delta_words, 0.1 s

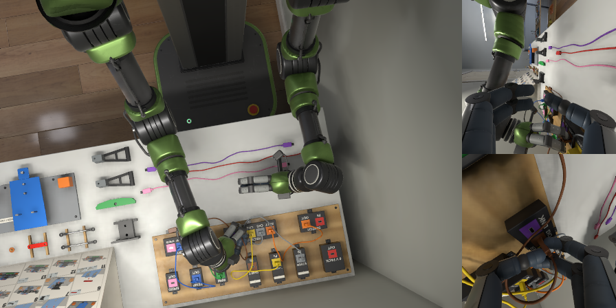R 41 1365 -132, 52 81 28, 12 -39 91, 0, tips 0 0 123, 12 15 134, -12 -4 124. L 27 1286 10, -96 25 -9, 25 97 -3, 13, tips 0 16 129, 12 -15 130, -12 -14 130. Base. Camera 1401, 0 100 8, 100 0 0

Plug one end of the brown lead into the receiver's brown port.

R left 2 down 9 away 1 tipaway 0t500513490i500474484m500494496 L near 1 tipaway 0 open 1t500500500i500500500m500499500 B500500500
